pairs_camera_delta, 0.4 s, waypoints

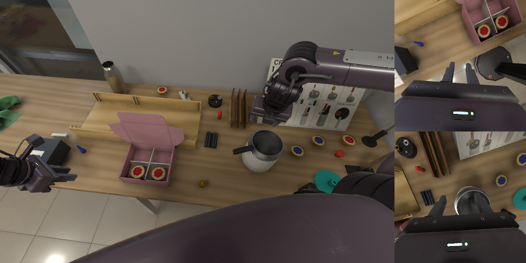R 241 -39 640, 10 32 94, 95 26 -19, 69. L -407 134 554, 22 27 94, 80 49 -33, 27. Base. Head -18 56. Camera 1568, 0 -56 -83

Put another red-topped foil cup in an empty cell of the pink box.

R: position x=+143 y=-5 z=+10 rotation rx=+2.4 ry=+10.8 rz=+11.9 grip=+4 | L: position x=+0 y=+0 z=+0 rotation rx=+0.1 ry=-0.1 rz=-0.1 | base forward=+0 left=+0 turn_left=+0.0
